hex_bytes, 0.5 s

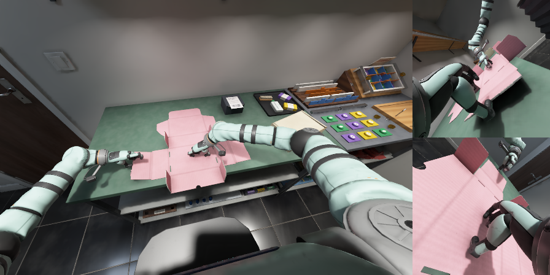R -26 590 366, 1 100 1, -100 1 -3, 31, tips 12 8 91, 13 68 91, 5 36 62. L -298 550 311, 50 85 16, -81 53 -25, 34, tips 13 -6 91, 13 -69 91, 5 -36 62. Base. Head -11 47. Camera 592, 1 77 64, 100 -1 0

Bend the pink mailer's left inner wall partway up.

8007F57FE8008008009A58008008007FF81380080080080085029165B8777F77FAA4B7FF7E07FA8008008008008008008007FF7FD800800
